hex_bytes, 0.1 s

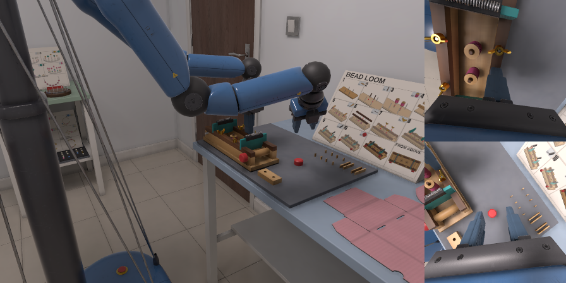R 278 354 949, 10 81 58, 98 -18 9, 42. L 126 427 1115, 0 100 0, 86 0 51, 0. Base. Camera 515, -1 39 92, 100 2 0

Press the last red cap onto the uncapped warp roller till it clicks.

80A7EF89A82C8328638E0800800800800800800FF2800800800
